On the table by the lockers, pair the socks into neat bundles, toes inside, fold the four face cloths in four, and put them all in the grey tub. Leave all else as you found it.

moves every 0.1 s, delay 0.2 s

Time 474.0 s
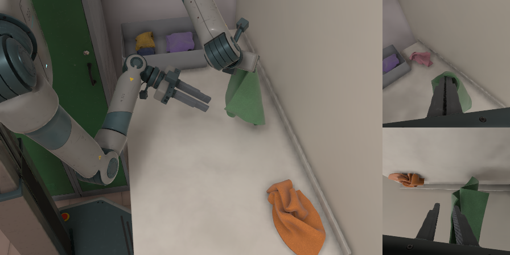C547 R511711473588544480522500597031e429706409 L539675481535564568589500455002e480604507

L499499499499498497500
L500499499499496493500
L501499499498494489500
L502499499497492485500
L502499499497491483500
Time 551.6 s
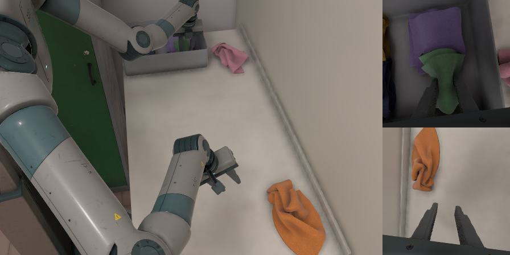C547 R524723402541588526414546480040e472640307 L491749600494598520599503516035e448678516

hold
L499500500500500500515
hold
L499501501
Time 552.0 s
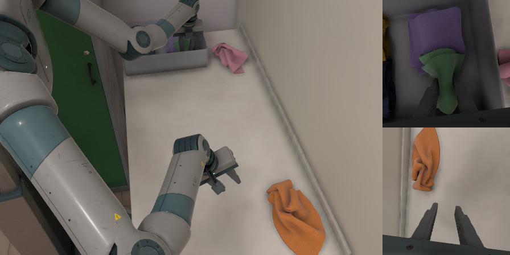C547 R524723402541588526414546480040e472640307 L491749600494598520599503516033e448678516

hold
L498500501500500499513
hold
L498501500
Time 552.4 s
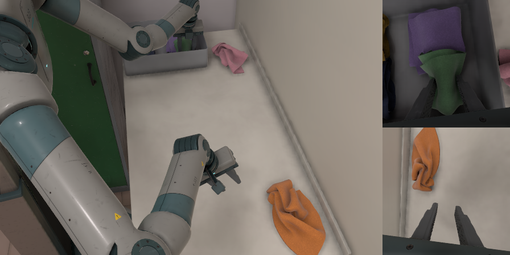C547 R524723402541588526414546480040e472640307 L491750600494598520599503516060e448678516

hold
L499501500500500500513
hold
L499500501
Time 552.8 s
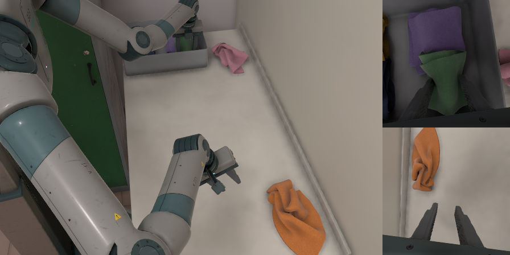C547 R524723402541588526414546480040e472640307 L491750600495598520599502516074e448678516

L499500501
L498501501499500500513
hold
hold
L499500501
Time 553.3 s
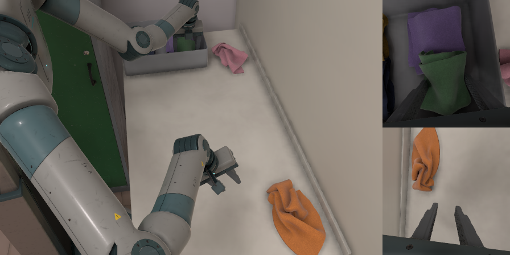C547 R524723402541588526414546480040e472640307 L491751600494598520599502516087e448678516

L499500501500500500513
L499501501
hold
hold
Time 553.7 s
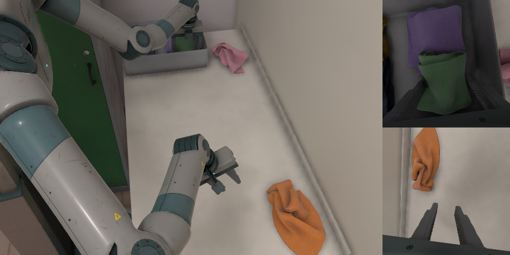C547 R524723402541588526414546480040e472640307 L491751601494598520599503516100e448678517

hold
hold
L498491500500500500505
L498480499501500499510
L499465500
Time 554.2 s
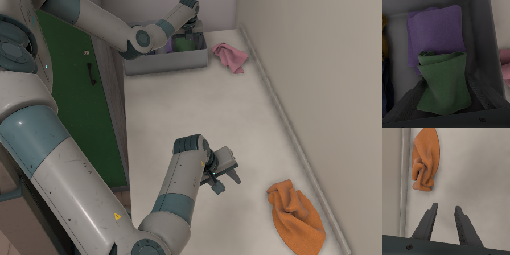C547 R524723402541588526414546480040e472640307 L491751601494598520599503516101e448678517

L499455500
L498451502
L496454504
L495463506
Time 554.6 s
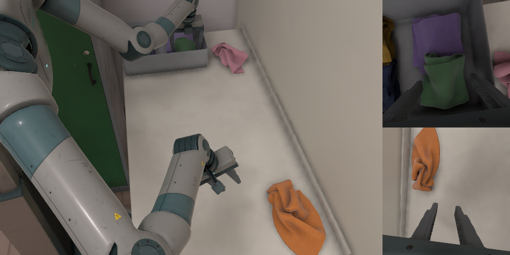C547 R524723402541588526414546480040e472640307 L491742600495598521599502516110e450677514

L495473506
L496483504
L498491502
hold
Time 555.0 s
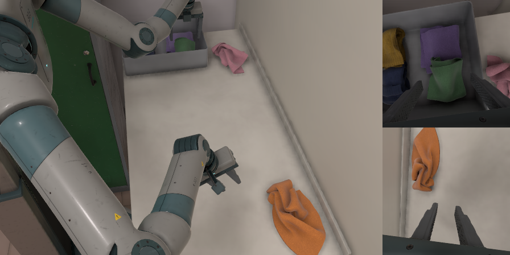C547 R524723402541588526414546480040e472640307 L490729602495598521599502516110e453674514

hold
hold
L495506505500500500489
L491513509500500500472
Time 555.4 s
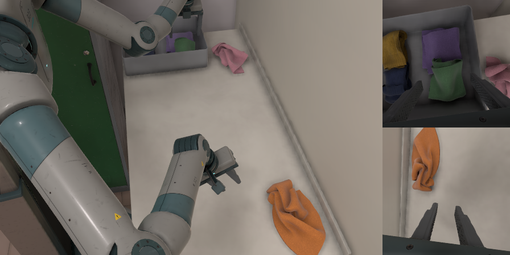C547 R524723402541588526414546480040e472640307 L490727602495598521599502516110e453673514

L487524512
L487532512
L490536510
L493535507
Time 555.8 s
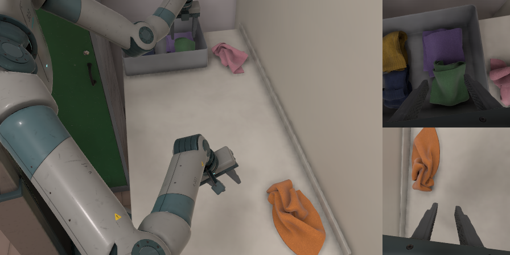C547 R524723402541588526414546480040e472640307 L488732605494598521599502516082e452675516

L496529504
L498522502
L499513500
L498507500
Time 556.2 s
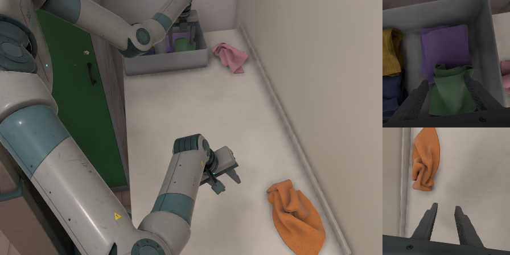C547 R524723402541588526414546480040e472640307 L486744607494598521599502516082e447678519

hold
hold
hold
hold
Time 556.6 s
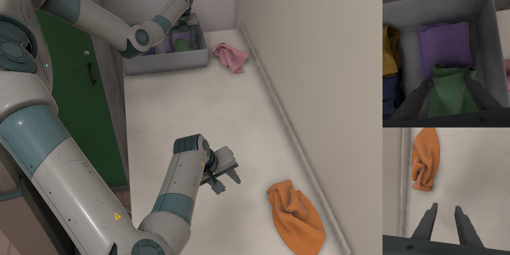C547 R524723402541588526414546480040e472640307 L486746607495598521599502516082e447679520

L499499501500500500478
hold
hold
hold
L499499500500500500490
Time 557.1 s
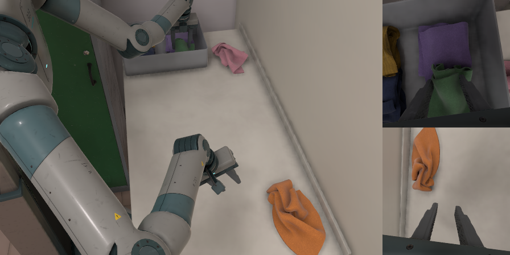C547 R524723402541588526414546480040e472640307 L486746607495598521599502516060e447679520

L499499500500500500490
L499499500499500500490
hold
hold
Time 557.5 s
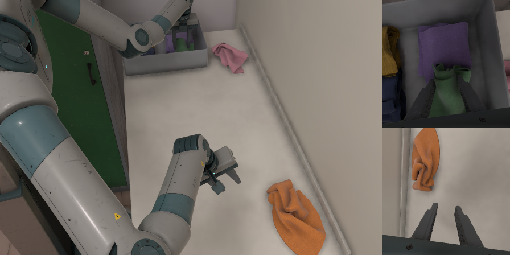C547 R524723402541588526414546480040e472640307 L486746607495598521599502516040e447679520

L498500500500500500500
L498500500500500500490
L498500500500500500490
L499500501500500500494
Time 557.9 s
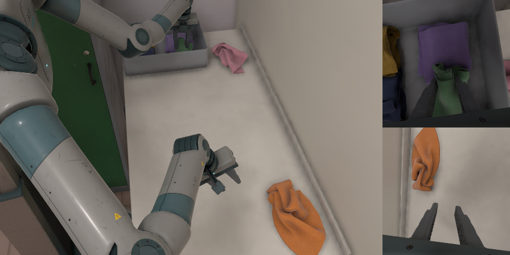C547 R524723402541588526414546480040e472640307 L486746607495598520599502516030e447678520

hold
hold
hold
L498499500500500500493
hold
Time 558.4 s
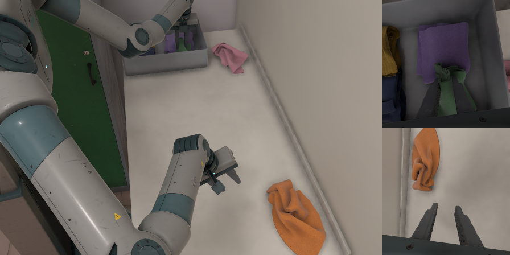C547 R524723402541588526414546480040e472640307 L486746607494598520599502516026e447678520

hold
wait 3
L500501501
L501502501
L502504501
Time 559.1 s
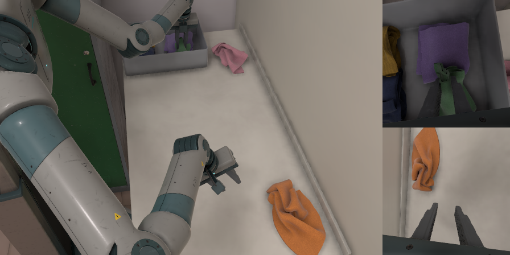C547 R524723402541588526414546480040e472640307 L486746607494598520599503516022e447678520

L502505501
L502506501
L501507501
L501508500
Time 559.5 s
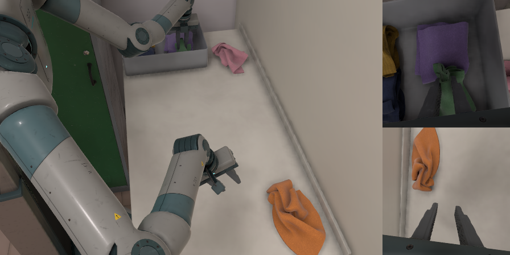C547 R524723402541588526414546480040e472640307 L487747607494598520599503516022e447678521

L500508500
L500508501
L499500501500500500500
hold
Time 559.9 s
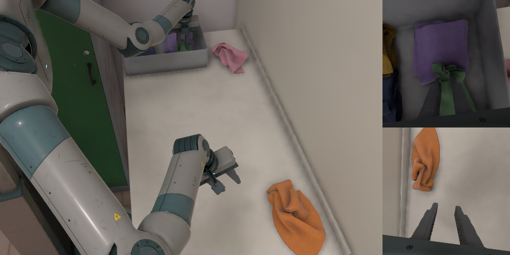C547 R524723402541588526414546480040e472640307 L487749607494598520599503516022e447678521

hold
hold
hold
hold
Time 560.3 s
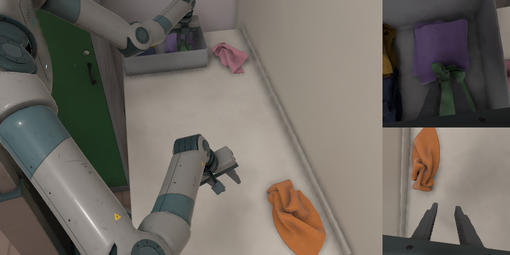C547 R524723402541588526414546480040e472640307 L487749607494598520599503516022e447678522

hold
L499500500500501499500
L499500501500501499510
hold
L499501501500500499513
hold
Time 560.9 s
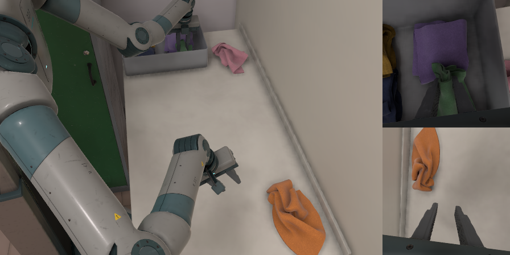C547 R524723402541588526414546480040e472640307 L488749607494598520599503515032e447678521

L498500500500500500510
hold
L499500500500500500500
hold
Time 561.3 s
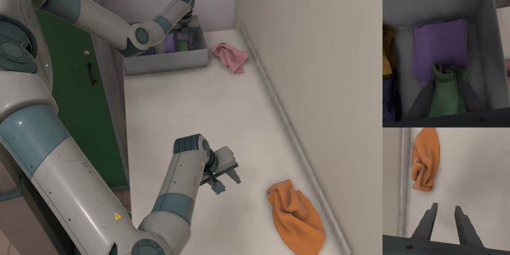C547 R524723402541588526414546480040e472640307 L487749607495598520599502515051e447678521

hold
L499500501
hold
hold
hold
L498501500
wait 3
L499500501
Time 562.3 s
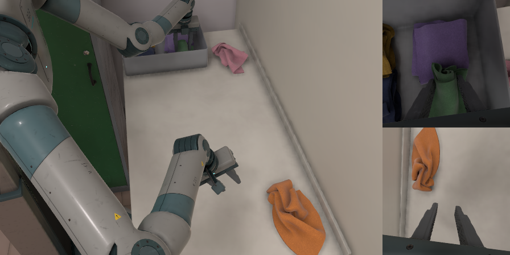C547 R524723402541588526414546480040e472640307 L487749608495598520599502515051e447678521

hold
L499501501
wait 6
L499501501
hold
hold
hold
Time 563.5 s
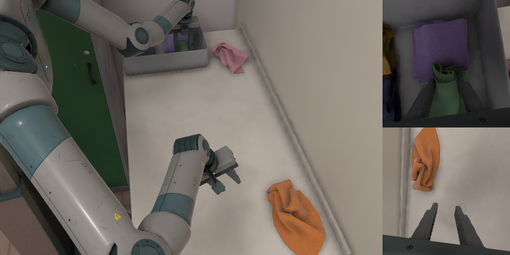C547 R524723402541588526414546480040e472640307 L487750608495598520599502515050e446679522

hold
hold
hold
hold
L498501500
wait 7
L499501501
hold
L499500501
hold
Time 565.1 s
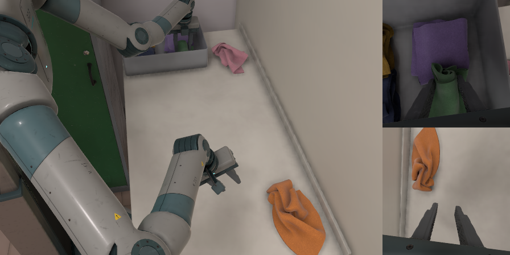C547 R524723402541588526414546480040e472640307 L487750608495598520599502515051e446679522

hold
hold
L498501501
hold
hold
L499500500
hold
hold
L499501501500500500509
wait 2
L499498500
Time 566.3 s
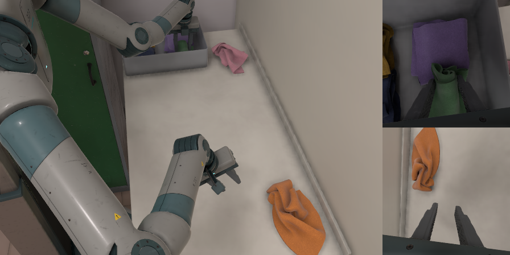C547 R524723402541588526414546480040e472640307 L487751608495598520599502515060e446679522

L499495500500500500510
L499496500
L499499500
L498502500
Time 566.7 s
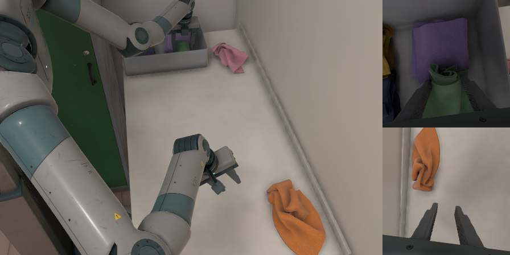C547 R524723402541588526414546480040e472640307 L487750608494598520599502515069e446679522

L498502501
L498502501
L499502501
hold
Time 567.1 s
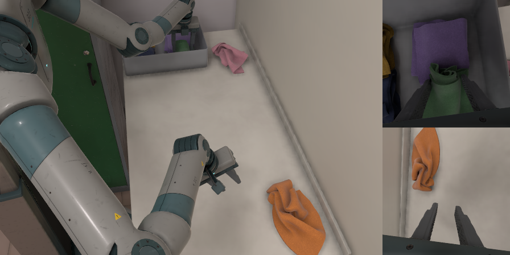C547 R524723402541588526414546480040e472640307 L487750608494598520599503515069e446679522

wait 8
L498501501
hold
hold
L499500500
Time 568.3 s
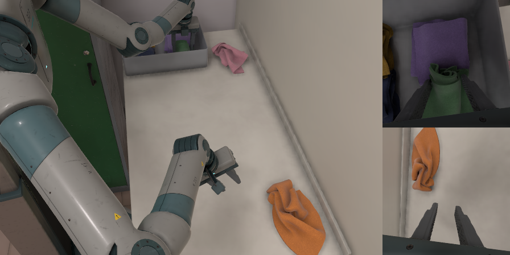C547 R524723402541588526414546480040e472640307 L487751608494598520599502515069e446679522

hold
hold
hold
L499501501
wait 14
L498501501
hold
hold
L499500500
hold
L499501500
hold
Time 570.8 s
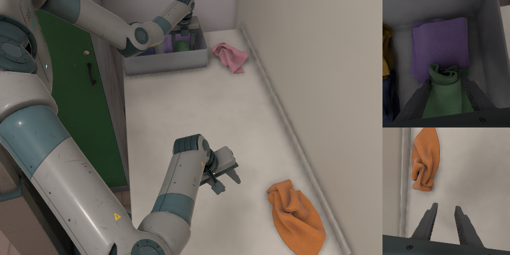C547 R524723402541588526414546480040e472640307 L487751608495598520599502515069e446679522

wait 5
L499500501500500500509
hold
hold
L499499501
L499496500500500500510
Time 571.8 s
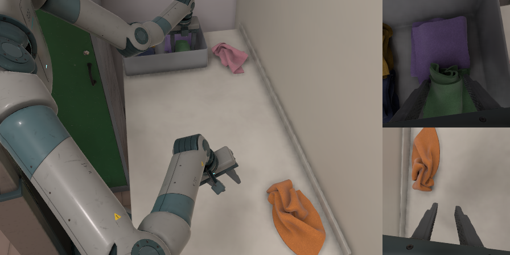C547 R524723402541588526414546480040e472640307 L487751608495598520599502515078e446679522

hold
L499499500
hold
L498501500
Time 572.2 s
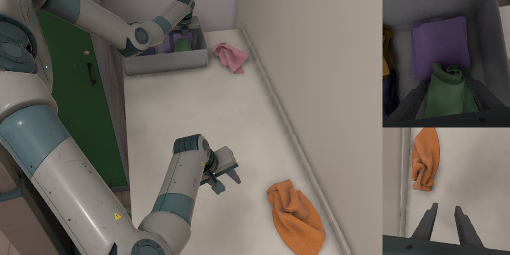C547 R524723402541588526414546480040e472640307 L487751608495598521599502515088e446679522

hold
hold
hold
hold
L499488500499499500519
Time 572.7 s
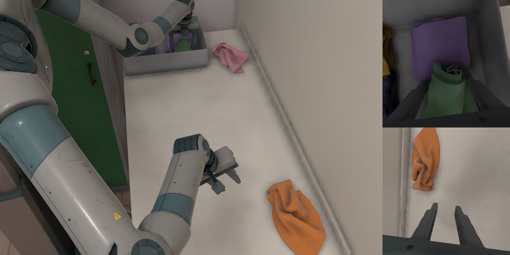C547 R524723402541588526414546480040e472640307 L487751608495598521599502515088e446679522

L500475500499499500521
L501460498
L500454496
L500457495
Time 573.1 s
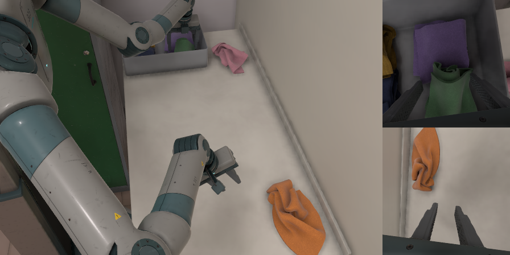C547 R524723402541588526414546480040e472640307 L487747608494598520599502516109e447678522

L500465495
L499479496
hold
L499496500
